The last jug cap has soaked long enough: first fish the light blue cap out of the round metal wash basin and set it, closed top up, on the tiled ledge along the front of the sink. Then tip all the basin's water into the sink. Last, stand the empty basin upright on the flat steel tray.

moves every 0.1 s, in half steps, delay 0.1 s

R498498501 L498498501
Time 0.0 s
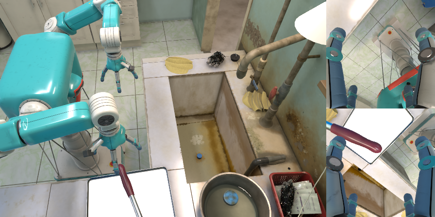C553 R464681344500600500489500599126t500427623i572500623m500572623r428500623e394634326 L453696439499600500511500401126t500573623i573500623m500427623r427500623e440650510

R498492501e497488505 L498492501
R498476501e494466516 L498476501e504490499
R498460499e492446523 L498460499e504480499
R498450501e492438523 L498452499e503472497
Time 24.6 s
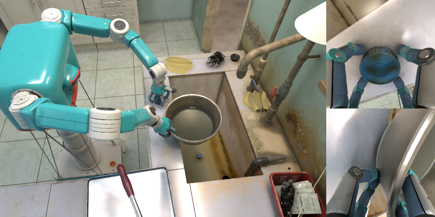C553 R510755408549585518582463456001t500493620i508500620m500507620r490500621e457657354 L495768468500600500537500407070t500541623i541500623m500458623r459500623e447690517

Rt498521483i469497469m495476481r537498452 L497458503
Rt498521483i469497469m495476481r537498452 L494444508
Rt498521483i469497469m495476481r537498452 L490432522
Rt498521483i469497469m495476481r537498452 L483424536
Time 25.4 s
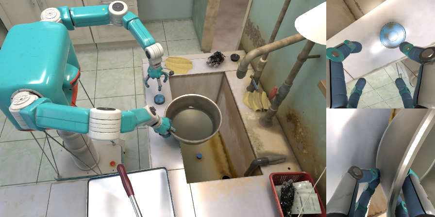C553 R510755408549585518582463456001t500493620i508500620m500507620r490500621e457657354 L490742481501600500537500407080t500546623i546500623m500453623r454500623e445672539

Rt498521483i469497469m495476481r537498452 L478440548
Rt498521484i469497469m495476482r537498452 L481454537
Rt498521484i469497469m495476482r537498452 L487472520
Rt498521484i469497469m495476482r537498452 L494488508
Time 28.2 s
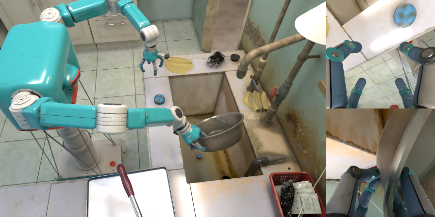C553 R545743379566569470575442532001t500492620i507500620m500507620r491500620e461663364 L486731490500600500537500407080t500546623i546500623m500453623r454500623e441666547

R493484506482506487500
R493486506482506487500e505516519
R495488505479506485500e505524517
R495488504481508485500e505524524 Le501502502
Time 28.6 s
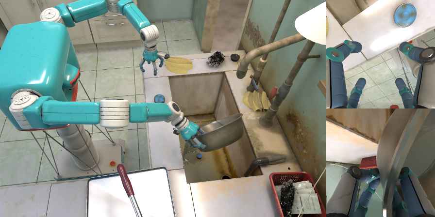C553 R545741380570557456572443540001t500492620i507500620m500507620r491500620e462666370 L486731491500600500537500407080t500546623i546500623m500453623r454500623e441667547

R495486505481508485500
R493488506479506485500
R493490506479506485500
R495492505479506485500
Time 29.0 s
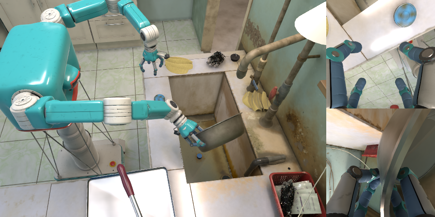C553 R544739381572541443569444546001t500492620i507500620m500507620r491500620e463670377 L486730491500600500537500407080t500546623i546500623m500453623r454500623e441667547

R495492505479508485500
R493492506479508485500
R493492506477506484500
R495492505477506484500e495544526
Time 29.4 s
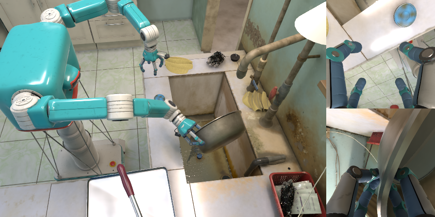C553 R544738382572523434566446552001t500493620i507500620m500507620r491500620e463677385 L486731491500600500537500407080t500546623i546500623m500453623r454500623e441667547

R495492505477506484500e493550521
R493492506477506484500e490548524
R494494508479506483500
R494492508481504485500
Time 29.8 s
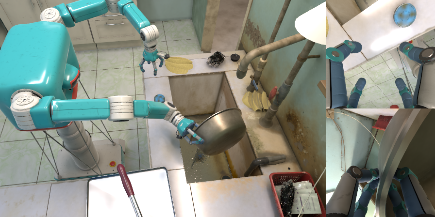C553 R543736383570503429562449559001t500493620i507500620m500507620r491500620e461687391 L486731490500600500537500407080t500546623i546500623m500453623r454500623e441666547

R495494504484504488500
R496494501487504489500
R496494501491502492500
R496496501496500495500
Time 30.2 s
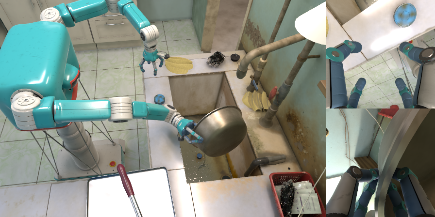C553 R542735384568489427560451563001t500493620i507500620m500507620r491500620e459694395 L486731490500600500537500407080t500546623i546500623m500453623r454500623e441666547

R498496501498500499500
hold
hold
R498496499500500500500
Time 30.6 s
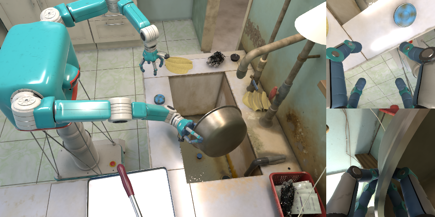C553 R542735384568487427560452564001t500493620i507500620m500507620r491500620e459695395 L486731491500600500537500407080t500546623i546500623m500453623r454500623e441666547

hold
hold
hold
R493494498507502502500
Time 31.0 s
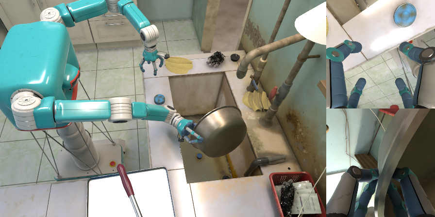C553 R542735384568487427560453564001t500493620i507500620m500507620r491500620e459695395 L486731491500600500537500407080t500546623i546500623m500453623r454500623e441666547

R491492496514504506500
R486490494524508510500
R481492491529512513500
R474490489537516514500
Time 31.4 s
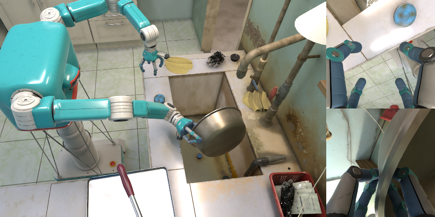C553 R540735383565501424566449555001t500493620i507500620m500507620r491500620e461685391 L486731491500600500537500407080t500546623i546500623m500453623r454500623e441666547

R467490486542518517500
R463488486546520516500
R461490486545522512500
R459490487544524508500
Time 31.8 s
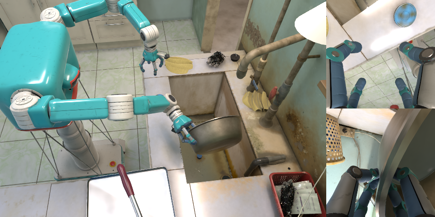C553 R533735380552533421579445528001t500493620i507500620m500507620r491500620e463673381 L486730491500600500537500407080t500546623i546500623m500453623r454500623e441666547

R457492487542524509500
R454494486543526506500
R451494487544528502500
R449496488544528500500
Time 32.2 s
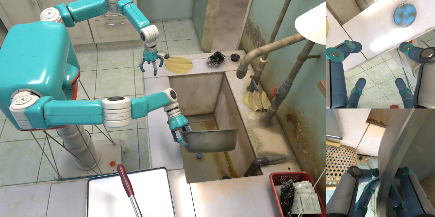C553 R523735377534561428584446495001t500493620i507500620m500507620r491500620e462665368 L486731491500600500537500407080t500546623i546500623m500453623r454500623e441666547

R447498488545528498500
R447500488543528496500
R449500488540528493500
R449502488539530491500
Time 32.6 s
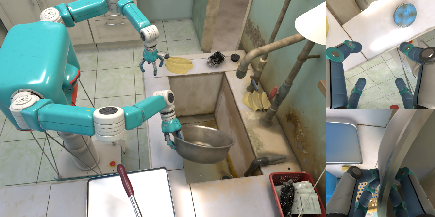C553 R512736375522581445579452461001t500493620i507500620m500507620r491500620e457662352 L486730490500600500537500407080t500546623i546500623m500453623r454500623e441666547

R445504489540530489500
R445506489538530487500
R447506490535530486500
R445508491535532484500
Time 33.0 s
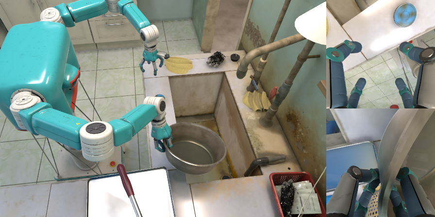C553 R501738373519592466563462432001t500493619i507500620m500507620r491500620e449661336 L486730490500600500537500407080t500546623i546500623m500453623r454500623e441666547

R441510490532536482500
R436510487524540483500
R432510486518542484500
R433510484511544488500
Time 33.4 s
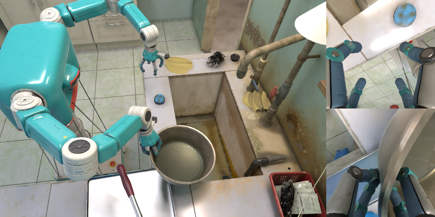C553 R488741371523595480537473411001t500493619i507500620m500507620r491500620e440662324 L486730490500600500537500407080t500546623i546500623m500453623r454500623e441666547

R432512480504546493500
R429514477498548494500
R424518474495550495500
R424520467495552497500
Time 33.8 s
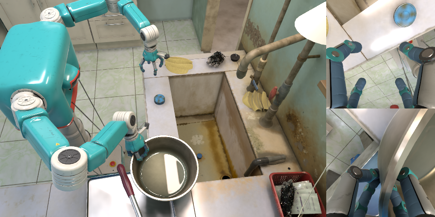C553 R473744367520595475503474404001t500493619i507500620m500507620r491500620e435664319 L486731491500600500537500407080t500546623i546500623m500453623r454500623e441666547

R426522465495552497500
R434522467495546497500
R444518470495538497500
R457514475496530499500
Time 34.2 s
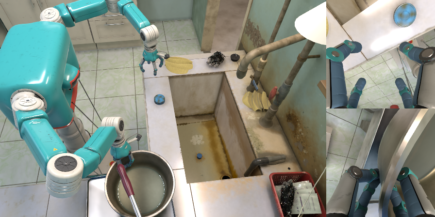C553 R458750360511594467469471409001t500493619i507500620m500507620r491500620e431666316 L486730490500600500537500407080t500546623i546500623m500453623r454500623e441666547

R468510482496522501500
R483504490498512501500
R493498498498504499500
hold
